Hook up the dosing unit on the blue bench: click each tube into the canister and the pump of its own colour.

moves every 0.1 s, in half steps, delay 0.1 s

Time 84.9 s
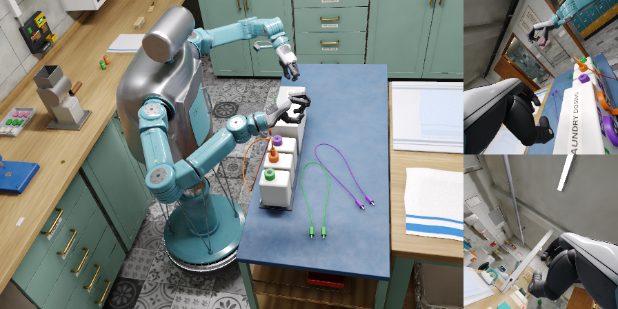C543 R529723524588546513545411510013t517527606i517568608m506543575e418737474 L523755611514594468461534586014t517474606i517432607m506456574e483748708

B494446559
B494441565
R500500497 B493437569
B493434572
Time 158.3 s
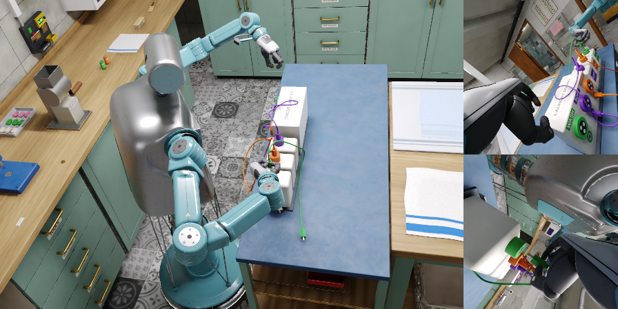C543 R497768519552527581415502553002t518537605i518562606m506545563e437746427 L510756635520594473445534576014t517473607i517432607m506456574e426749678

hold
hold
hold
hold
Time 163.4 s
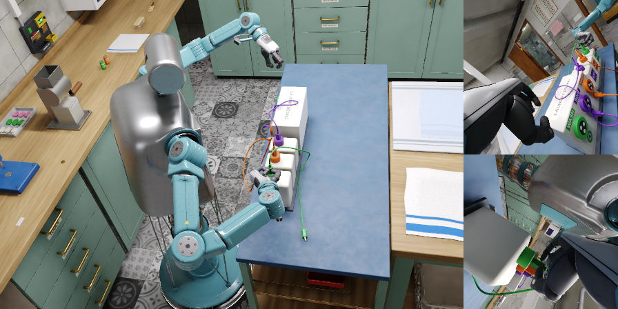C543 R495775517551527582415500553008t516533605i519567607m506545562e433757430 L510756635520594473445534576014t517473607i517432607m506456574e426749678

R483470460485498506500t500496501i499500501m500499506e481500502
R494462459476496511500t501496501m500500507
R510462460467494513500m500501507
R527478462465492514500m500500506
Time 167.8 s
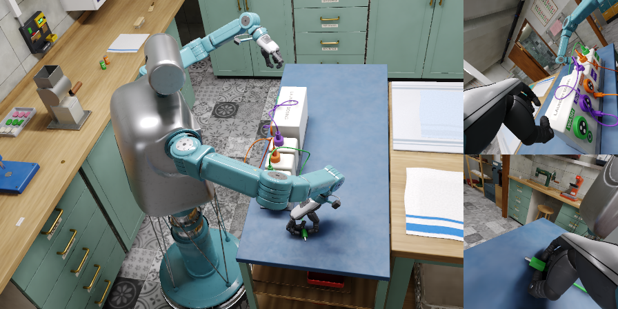C543 R517819477500592461400500500013t517527606i518567608m506543574e497739462 L510756635520594473445534576014t517473607i517432607m506456574e426750678

Rt500503500i500495500
Rt500502500i500495500
Rt500497500i500499500
Rt501506497i502492496m500500499
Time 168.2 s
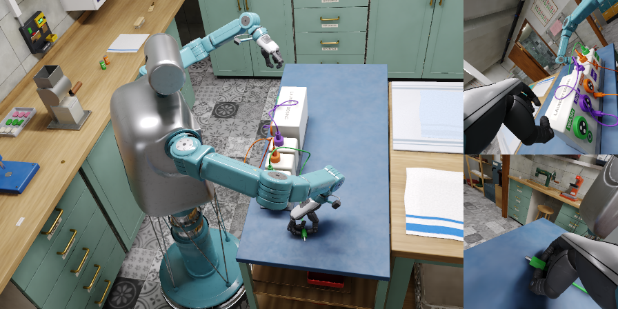C543 R517819477500592461400500500007t517531606i518562608m506543574e497739462 L510756635520594473445534576014t517473607i517432607m506456574e426750678

Rt502516492i503485490m500500497
Rt503523488i505480486
R500494500i504483489m500500497
R500488500t503522487i504481489m500500497
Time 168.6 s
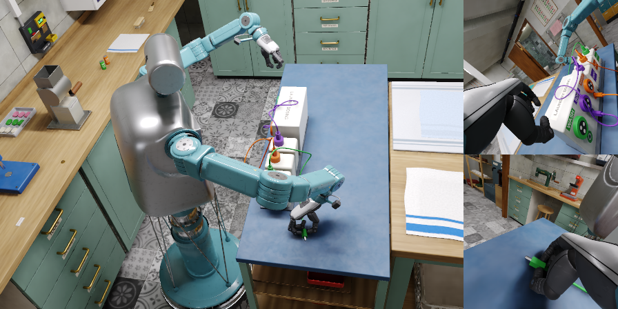C543 R517819477500592461400500500004t518532605i519559606m506543572e497739462 L510756635520594473445534576014t517473607i517432607m506456574e426750678

R498476501m500500497
R500466503i504480488m500500497
R500454507m500500497e495474494
R500450513
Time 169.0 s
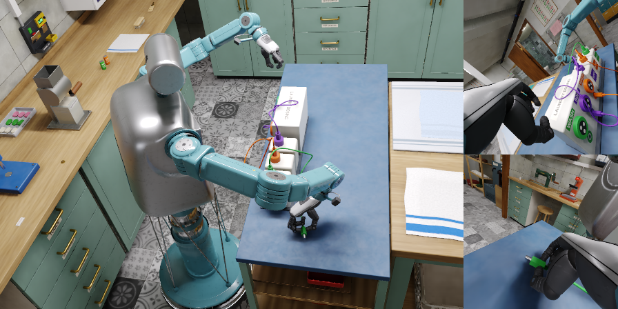C543 R517815477500592461400500500002t518534605i518560607m506544568e496737460 L510756635520594473445534576014t517473607i517432607m506456574e426750678

R500454513i504479487m500500497
R500464510
R501480504
Rm500501498
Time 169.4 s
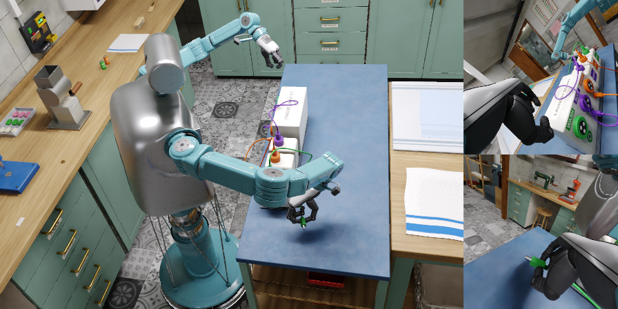C543 R517805479500592461400500500002t518534605i519559607m506544565e495733459 L510756635520594473445534576014t517473607i517432607m506456574e426749678

hold
hold
hold
R498486504500498493500
R498468507500494487500
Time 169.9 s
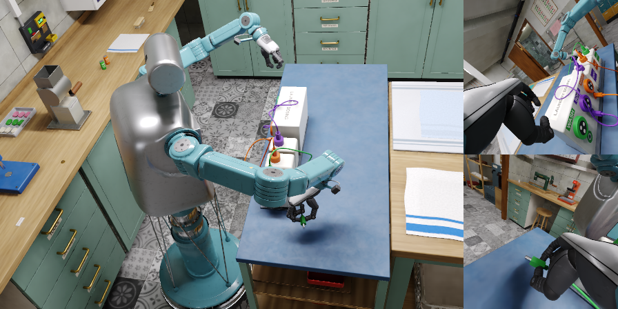C543 R517804480500592461400500500003t518534605i519559607m506545563e495733459 L510756635520594473445534576014t517473607i517432607m506456574e426749678

R495440514503490480500
R494420519502488476500
R494412525502488473500
R492410526502488473500e480466483 Le500502500
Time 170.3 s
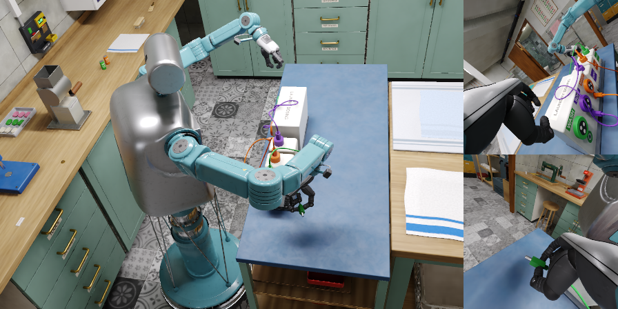C543 R516791483518591463402516492003t518534605i519559607m506545563e491728454 L510756635520594472445534576014t517473607i517432607m506456574e426749678

R494410525501486472500e482466486
R495414526501486472500e487470492
R495428524502486473500e488474494
R494442519503488475500
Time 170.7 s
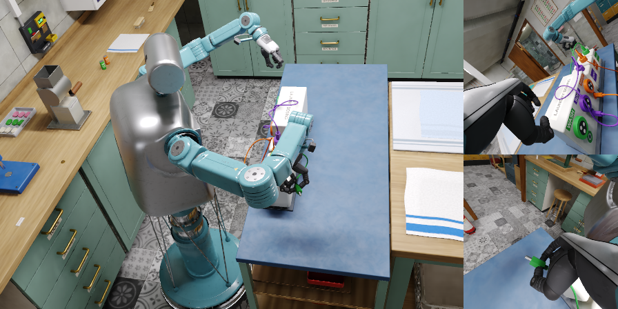C543 R516772489540586467408537483003t518534605i519559607m506545563e487722451 L510756635520594473445534576014t517473607i517432607m506456574e426749678

R496460511503490480500
R498476507502494486500
hold
hold
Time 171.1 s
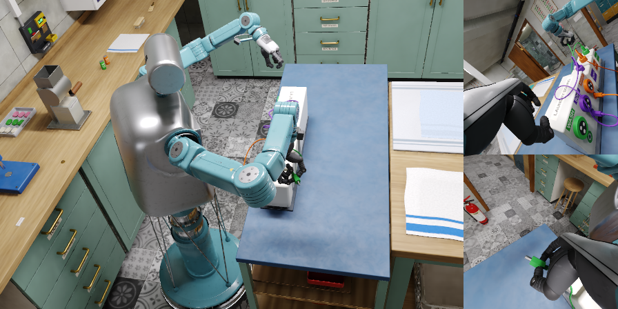C543 R516764491553580472415549478003t518534605i519559607m506545563e485719450 L510756635520594473445534576014t517473607i517432607m506456574e426750678

R500500500
R500500500500498500500
hold
hold
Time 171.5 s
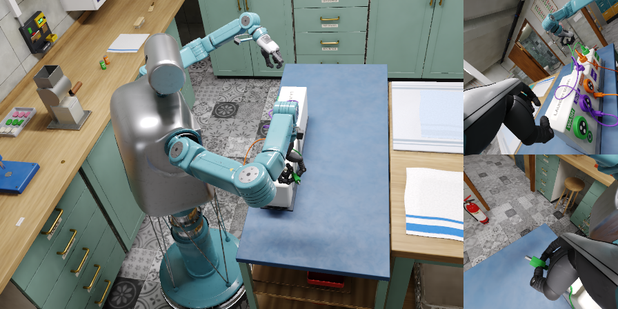C543 R516764491554580472416549478003t518534605i519559607m506545563e485719450 L510756635520594473445534576014t517473607i517432607m506456574e426750678

hold
R503488500e498490501
R509476498e496476505
R531468491
R551466484
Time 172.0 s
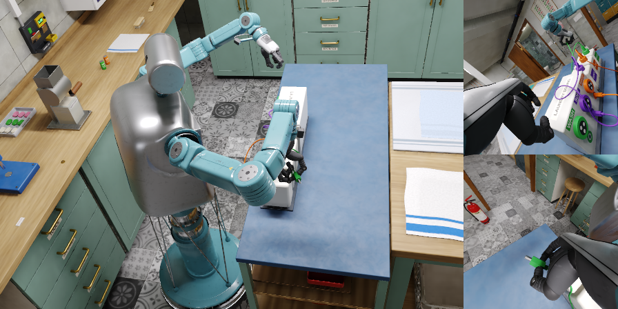C543 R517762491554580472416549478003t518534605i519559607m506545563e485716450 L510756635520594473445534576014t517473607i517432607m506456574e426750678

R557476482
R549488485e504482512
R536496491499500498500e503484510
R521498494e500486507
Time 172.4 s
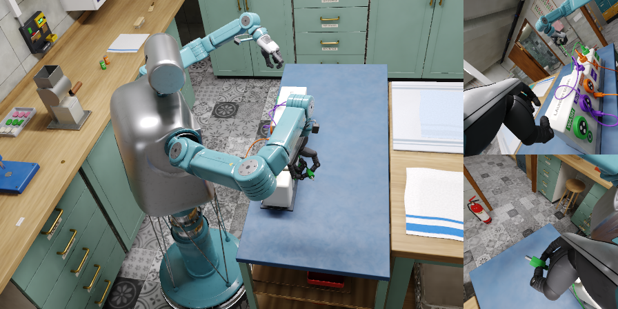C543 R527757488553580472415548478003t518534605i519559607m506545563e486713452 L510756635520594473445534576014t517473607i517432607m506456574e426750678

hold
hold
R500500500
hold
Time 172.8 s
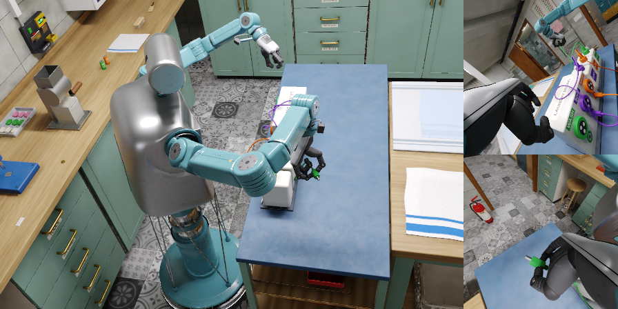C543 R530757487554579472416549478003t518534605i519559607m506545563e486712453 L510756635520594473445534576014t517473607i517432607m506456574e426750678

hold
B501503497
B502512488
B504523476
B507535463
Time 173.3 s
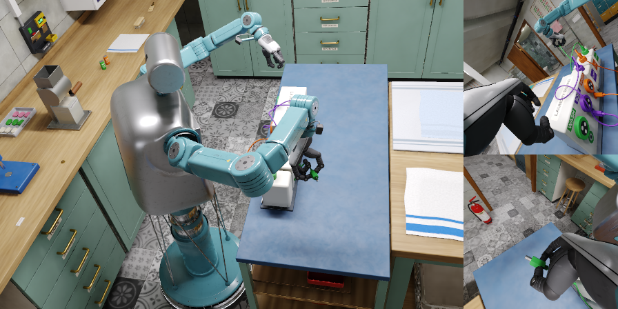C543 R528757487553580471415549480003t518534605i519559607m506545563e484712454 L511756635519594472447534577014t517473607i517432607m506456574e428750680

B509545453
B511553444
B513558438
B514561435
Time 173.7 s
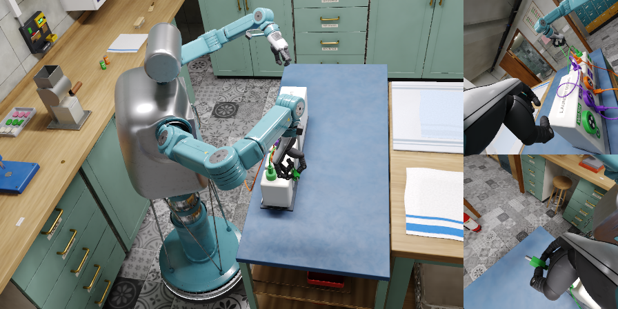C543 R513757489548579463413549493003t518534605i519559607m506545563e467712462 L519756638515594470459534585014t517473607i517432607m506456574e442750693

B514561435
B513560436
B512556440
B511549447
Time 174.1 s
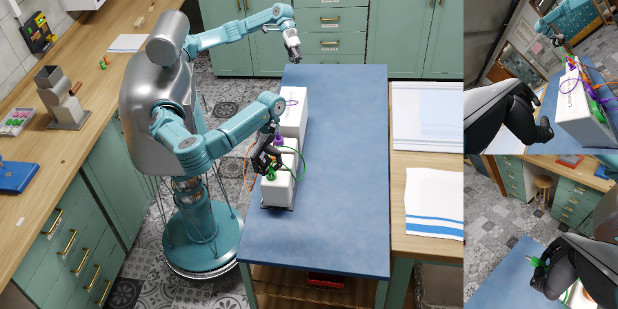C543 R495756494540579454414549510003t518534605i519559607m506545563e444712477 L531756639508594467477534591014t517473607i517432607m506456574e466750709

B509540457
B506530468
B503519479
B501508491
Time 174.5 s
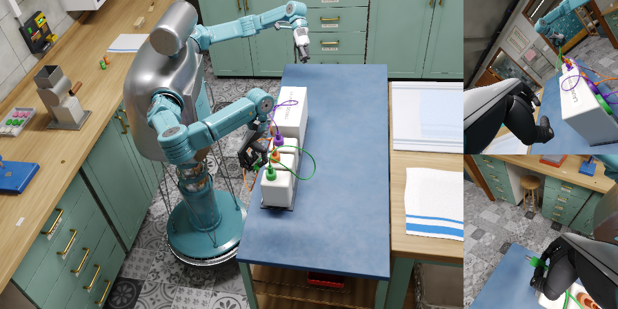C543 R485756500534579449415549521003t518534605i519559607m506545563e431712490 L538756639504594466488534593014t517473607i517432607m506456574e485750716

hold
hold
hold
hold
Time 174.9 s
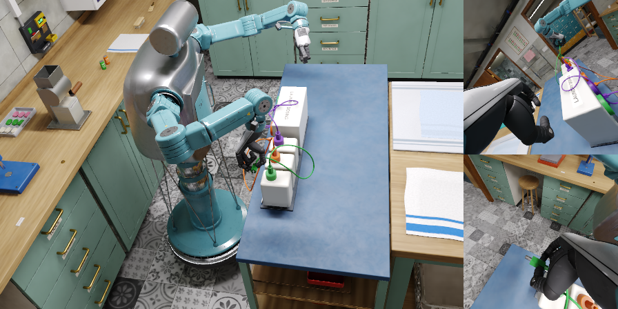C543 R484757499533579449416549521003t518534605i519559607m506545563e429712491 L538756638504594466489534593014t517473607i517432607m506456574e486750717

hold
hold
hold
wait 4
R486506508498494501500
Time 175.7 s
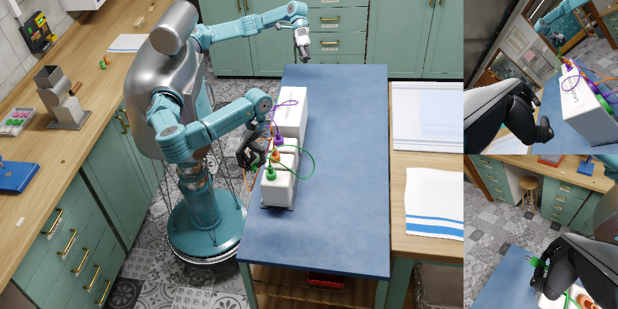C543 R484757499533579449416549521003t518534605i519559607m506545563e429712491 L538756638504594466489534593014t517473607i517432607m506456574e486750717

R469514519500486503500
R449524539498478504500
R437534555496474505500
R437536573496470505500
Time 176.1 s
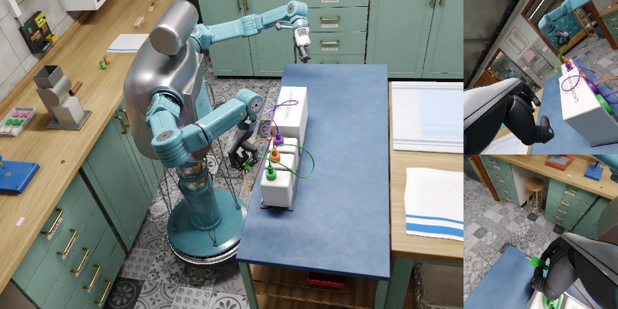C543 R477760505537579452413548510003t518534605i519559607m506545563e426714490 L538756638504594466489534593014t517473607i517432607m506456574e486750717

R448534584499470506500e513488508
R468530594498470507500
R486524601498470507500
R502518606498470507500
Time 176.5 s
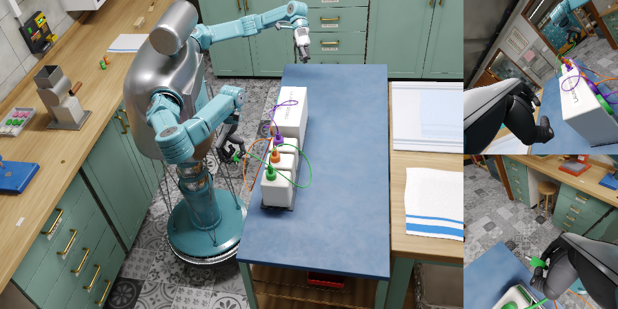C543 R468767524545579459411544489003t518534605i519559607m506545563e429712491 L538756638504594466489534593014t517473607i517432607m506456574e486750717

R512514606499470506500e598452579
R517512605498470504500
R520512606498468504500 L498500501
R522512606498468504500 L495504506500504500500
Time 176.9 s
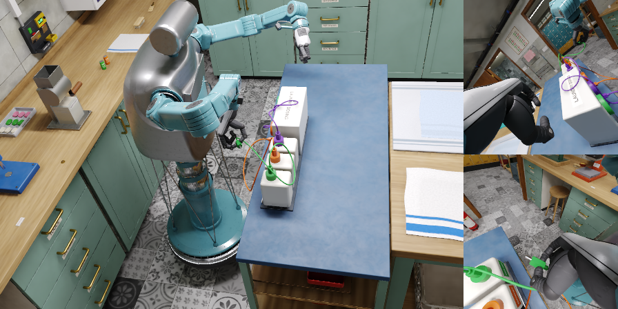C543 R470770546550580467414541469003t518534605i519559607m506545563e449702506 L538756638504594466489534593014t517473607i517432607m506456574e486750717

R521510604500468503500e570484602 L492508513497506500500
R521510604498470501500e560488603 L486512521496510501500
R521508604498470501500e551496604 L481516527496514501500
R523510603500468500500e542502599 L481518527497516500500
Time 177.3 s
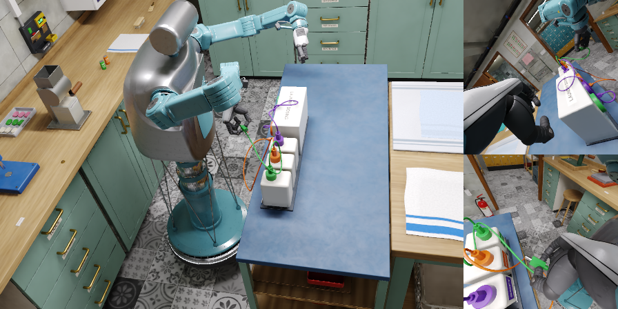C543 R475772568555580477423538449003t518534605i519559607m506545563e465699528 L536758642502593464494536593014t517473607i517432607m506456574e485751719

R523512600500468500500e533506593 L481518527496516501500
R523514600502468499500e526512591 L479518528496514501500
R522520599503468500500e521518587 L480518530496514501500
R521528597503468500500e518526584 L482516526497514500500
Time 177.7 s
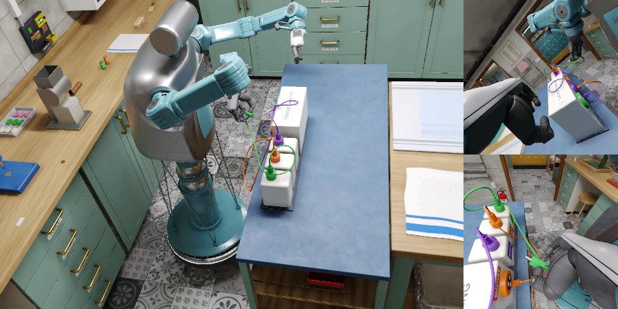C543 R481775591559580490436538433003t518534605i519559607m506545563e473701549 L531761647498592461504539592014t517473607i517432607m506456574e482754722

R521536594504470499500e526556568 L483514523497514500500
R519546588506470498500e533590553 L488512517497510500500
R519558581509470498500e529604541 L494508512498506501500
R516570571512470499500e522612529
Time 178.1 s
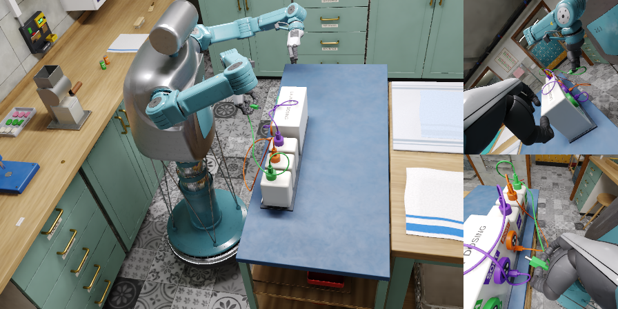C543 R485784611559581505453540421003t518534605i519559607m506545563e478712564 L528764652495591460512541591014t517473607i517432607m506456574e480756724

R515580564514472499500e515620514
R523586553516472501500e507622500
R534582545517474502500e498616487
R546564528519476506500e495586466
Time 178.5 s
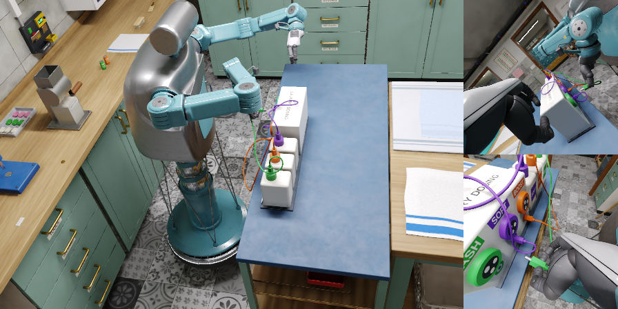C543 R489801625555580525469547418003t518534605i519559607m506545563e482737569 L528764652494591460512541591014t517473607i517432607m506456574e480756724

R551544511519478506500e497546452
R545522496516482505500
R530508493511488504500
R516500495507494502500
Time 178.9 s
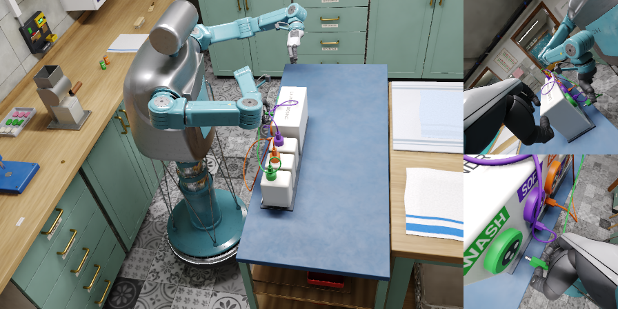C543 R498809628547578542479556420003t518534605i519559607m506545563e481748561 L528764652494591460512541591014t517473607i517432607m506456574e480756724

hold
hold
hold
R500502500499500498500 L513500490
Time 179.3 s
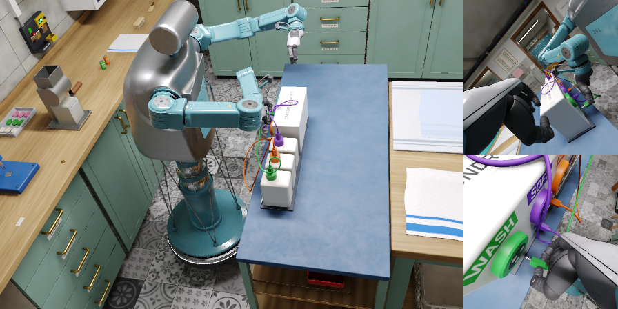C543 R499808628545577545480558421003t518534605i519559607m506545563e481748559 L528764652494591460512541591014t517473607i517432607m506456574e480756724

L530502477
R503500500500500497500 L553506455502500499500
R504500499499500496500e498514501 L569508435
Re497520500 L568510418504500499500
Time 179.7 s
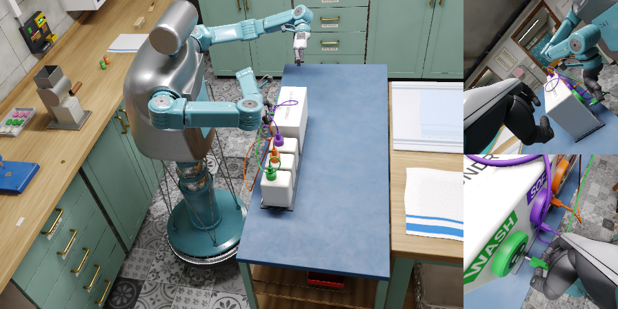C543 R500808628547576544481558421003t518534605i519559607m506545563e481748559 L536765646494592460513540591014t517473607i517432607m506456574e484755717

R501502502 L561512409
R503500500500500497500 L549512403
R503500500499498496500e498506501 L537514399503498498500
R503500500 L523514395
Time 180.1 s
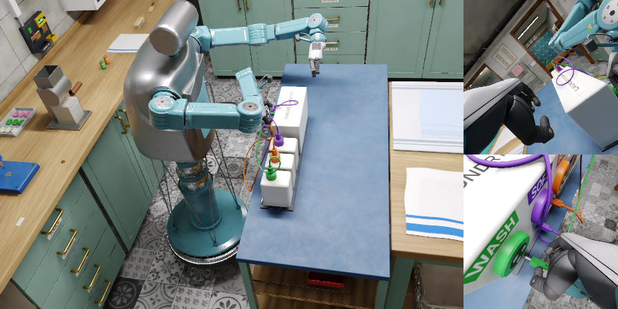C543 R500809628548576544482558420003t518534605i519559607m506545563e481751559 L548768626494592462513539591014t517473607i517432607m506456574e495751697

R501500502500500497500 L507518397503500498500
R503502500500500497500 L477534420503500498500
R503502500e502486503 L451552449e489546518
R502500503498500497500 L456562478502498499500
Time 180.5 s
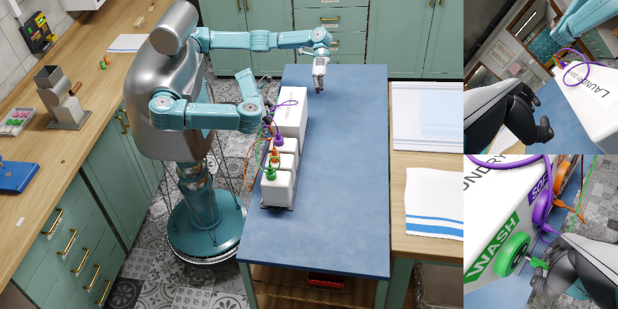C543 R501809627549575544484558420003t518534605i519559607m506545563e480752559 L546774607495593465513536593014t517473607i517432607m506456574e497750681

R502500503 L472560493503500500500
R506502498 L486548498
R511500494 L493530500
R510498497 L492514503
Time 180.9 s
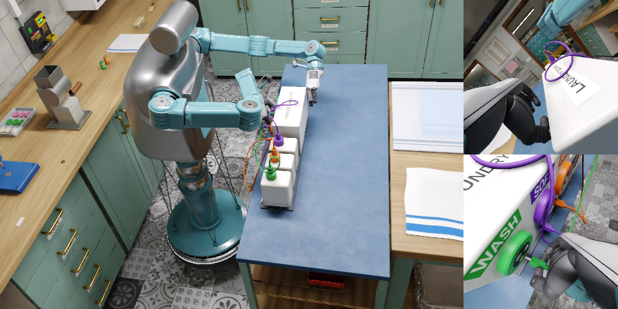C543 R502809628550575543484557419003t518534605i519559607m506545563e481750560 L541785605495594466513534593014t517473607i517432607m506456574e494759686

R509500498 L488504504
R509500498 L488500504
R509500498 L491500502
hold
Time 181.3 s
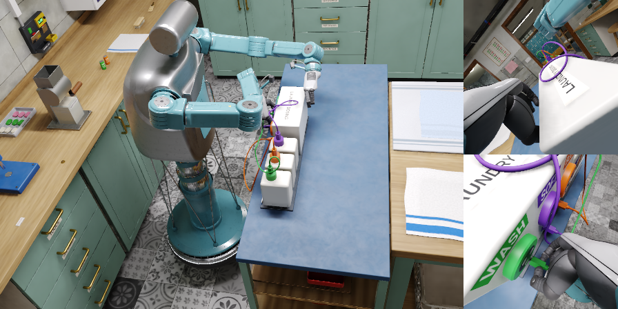C543 R504809627550575543484557419003t518534605i518559607m506545563e481749559 L539786606495594466513534593014t517473607i517432607m506456574e493761688

hold
R504500499
hold
R506500498t503521486 L500500500
R512498499 L498502501
R520498497 L496504501
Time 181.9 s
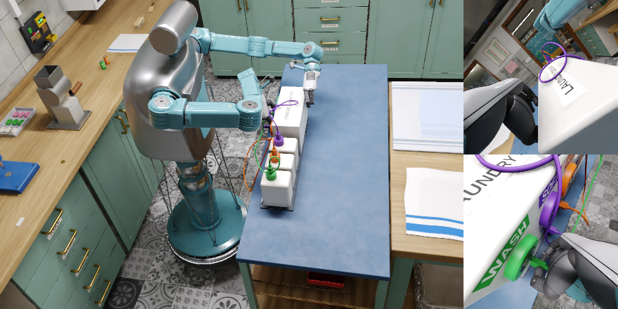C543 R504809627550575543484557419003t518534605i518560607m506545563e481749559 L538786606495594466513534593014t517473607i517432607m506456574e493761688

R526496498500502500500 L496504501
R528494497501504502500 L497504500
R529492495501506502500 L496506501
R532492496501506502500 L494506502
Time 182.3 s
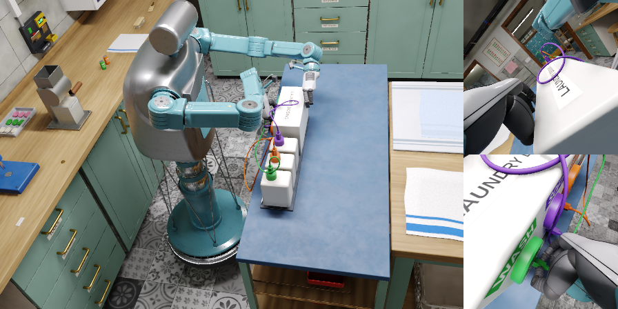C543 R506809627550575543483557420002t517535605i518560607m506545563e481749559 L538786606495594466513534593014t516473607i517432607m506456574e493761689

R530494497t504522486i505476484 L493506500500498500500t503501500
R528494497 L493508500t505501500
R522494499
R522496499e499508498 Lt506501500
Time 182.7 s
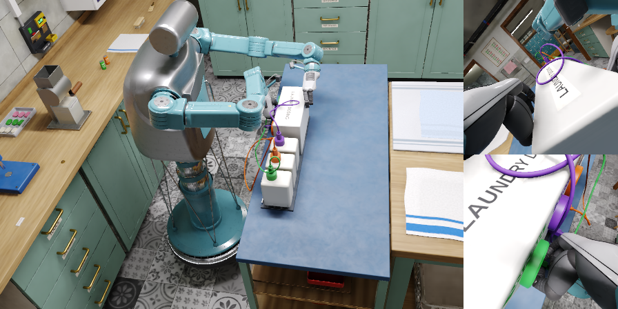C543 R509809627549576542479557421002t515536604i518561608m506545563e481749559 L537786606494594467514534593014t514473606i517432607m506456574e493761688

Re499510498 Lt507501500
L494506502
Lt508501500
hold
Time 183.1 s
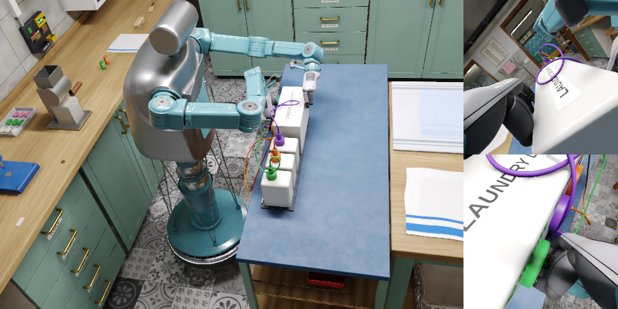C543 R509809627549576542479557421002t514536604i518561608m506545563e481751559 L537786606493594467515534593014t515473606i517432607m506456574e493761688

hold
R512496499499500498500 L497506502t508501501
R504498499 L501504502
R500498500 L506504501t508502501
R497500502 L509502498
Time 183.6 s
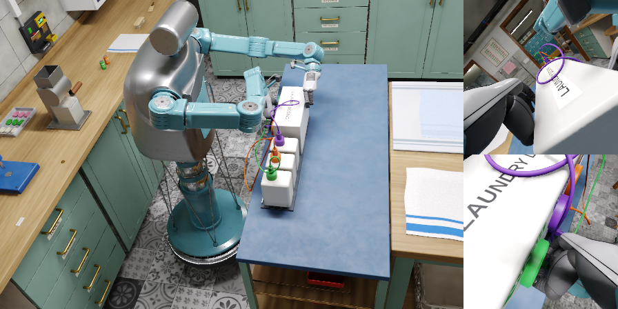C543 R509809627550576542479557421002t515536604i518560608m506545563e481751560 L538786606493594467515534593014t518473606i517432607m506456574e493761688

R497500502500500500500 L513498498
R494500502 L516496495t502501500
hold
L504500499t495499500
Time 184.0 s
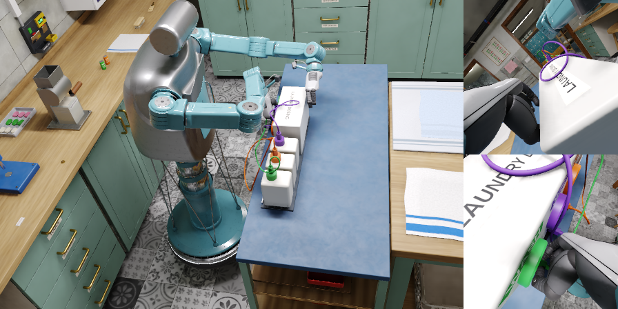C543 R508809627551576541479557421002t516536604i519560608m506545563e481751560 L541786606495594466513534593015t523474607i517432607m506456574e494760686

Lt495499500
Lt495499500
Rt504522487 L500498500t497503500i499497501
R498500501t503514494i503484490m500500502 L504492499t498509500i499492500
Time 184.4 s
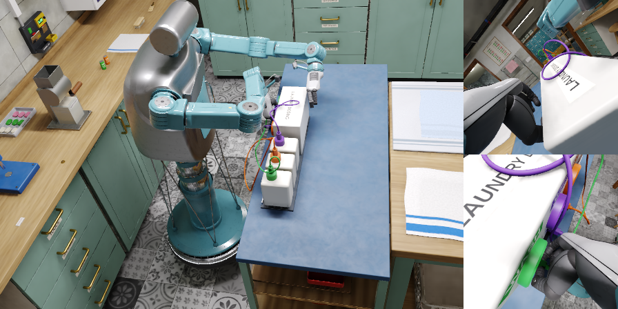C543 R508809627550576542479557421002t516536605i519560608m506545563e481751559 L541786605495594466513534593014t519474607i517432607m506456574e494760685

R500498500t500497502i499502498m500499507 L510482497t498510500i499490500
Rt500483503i498516500m500499508 L512464496i499493500
R498498501t499482502i498519499m500500506 L508448501
R496494498t498482501i498518500m500500506 L493436518500494500500
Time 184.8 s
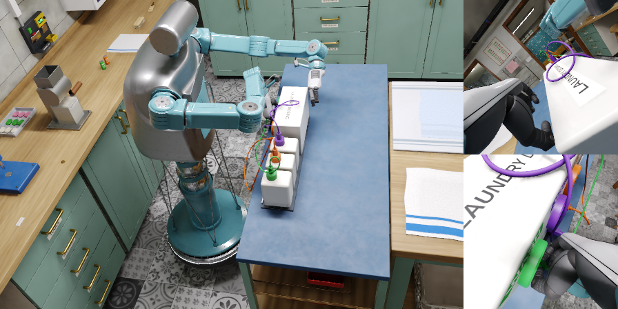C543 R508809627550576542479557421007t516531606i518564607m506543569e481751559 L543782605495594466513534593028t516483607i516423607m506456574e495757684

R492488493t500492499i499507500m500500504 L475428534500486500500e495484569
R487480490t501498499i500501500 L462432549500478500500
R479472486500498500500i500498500 L452438556500472500500
R463450481499494498500e505462476 L449446559500470500500
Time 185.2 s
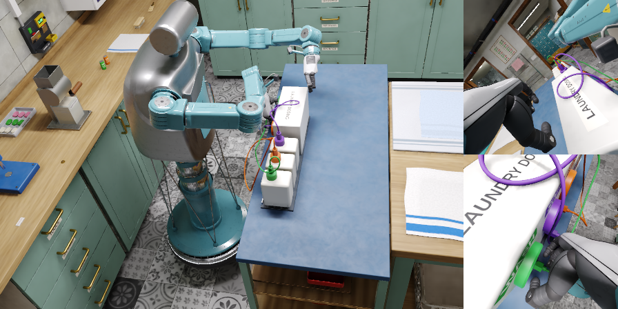C543 R507806626550576542479557421031t516515607i516579607m506543574e481750558 L539768611499594466504534594029t516484607i516422608m506456574e494753695

R444430479499490498500e507436480 L449450559498470501500
R431424485498484497500e506422485 L454458552498470501500
R429426489494478495500e502416496 L461468542498472501500
R440420477491478494500e494398489 L473476528498478501500
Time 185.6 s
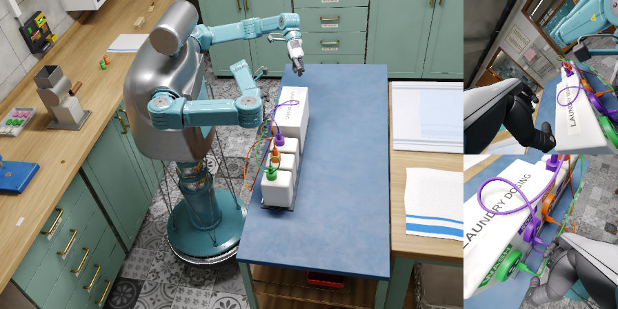C543 R496793622548575545486557419030t516516607i516578607m506544574e482738553 L529758624507594466483534592029t516484607i516422608m506456574e487751715

R452412463491478494500e486398475 L483486518501484502500
R460412450488478494500e478396464 L493496508501492502500
R468418444485478494500e472410453
R491434444484480495500e468428451
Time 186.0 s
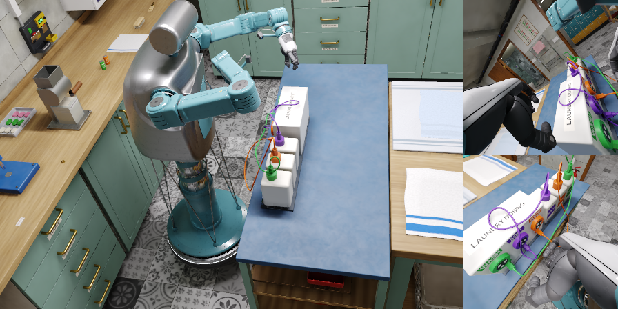C543 R485775615545576547503552415030t516516607i516578607m506544574e479718549 L525754628511594467471534589029t516484607i516422608m506456574e483749722

R514452452484482495500e465436454 L500500500
R522468466486488495500e474458469
R517482480491492494500e487482480
R510492490e494494492
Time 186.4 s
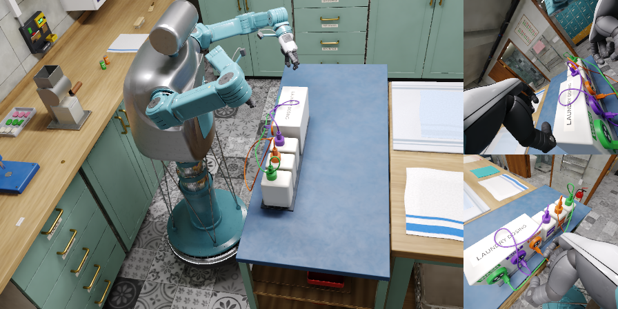C543 R485764605542579545516542411030t516516607i516578607m506544574e473704540 L525754628510594467471534589029t516484607i516422608m506456574e484749722

hold
R500500500
hold
R500500500498500501500
R500500500
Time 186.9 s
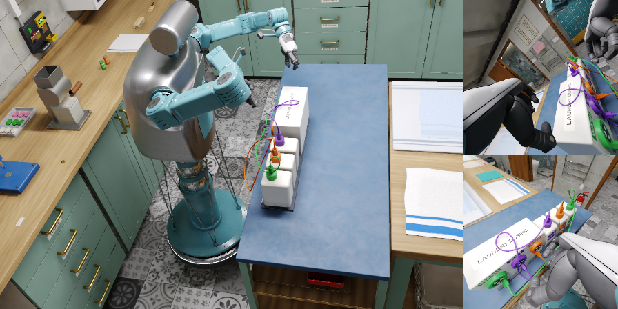C543 R486763604543579544518540410030t516516607i516578607m506544574e472704539 L525754628510594467471534589029t516484607i516422608m506456574e484749722

hold
hold
hold
hold
